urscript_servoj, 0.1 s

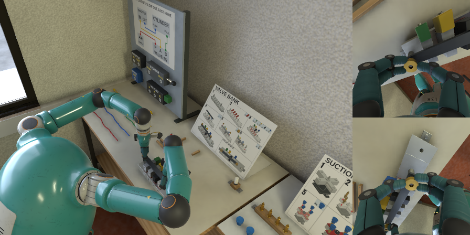R joints 80 115 -42 134 -66 84 34, 344 -334 82, -2 4 -100, -98 -22 1, 17, tips 0 -18 129, 12 14 130, -12 17 131. L joints 124 19 -68 88 -83 98 -37, 398 -129 82, 1 2 -100, -69 -73 -2, 18, tips 0 19 129, 12 -15 130, -12 -16 130. Torso joints 379. Base. Camera -255 -853 1048, 61 50 -61, 64 -77 1
servoj([1.3916, 1.9986, -0.7342, 2.3322, -1.1484, 1.4589, 0.5888]) # right
rq_move(221) # right
set_thumb([0.000, -0.018, 0.129]) # right
set_index([0.012, 0.014, 0.130]) # right
set_middle([-0.012, 0.017, 0.131]) # right
servoj([2.1724, 0.3396, -1.1866, 1.5409, -1.4567, 1.7157, -0.6419]) # left
rq_move(219) # left
set_thumb([0.000, 0.019, 0.129]) # left
set_index([0.012, -0.015, 0.130]) # left
set_middle([-0.012, -0.016, 0.130]) # left
set_torso([0.379])
set_base([0.000, 0.000, 0.0000])

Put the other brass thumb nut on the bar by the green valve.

servoj([1.4124, 2.0176, -0.7582, 2.3558, -1.1600, 1.4246, 1.0824]) # right
rq_move(251) # right
set_thumb([0.000, -0.012, 0.127]) # right
set_index([0.012, 0.010, 0.129]) # right
set_middle([-0.012, 0.009, 0.127]) # right
servoj([2.1612, 0.3350, -1.1739, 1.5511, -1.4759, 1.7309, -1.1289]) # left
rq_move(249) # left
set_thumb([0.000, 0.013, 0.126]) # left
set_index([0.012, -0.012, 0.129]) # left
set_middle([-0.012, -0.010, 0.127]) # left
set_base([0.000, 0.000, 0.0001])
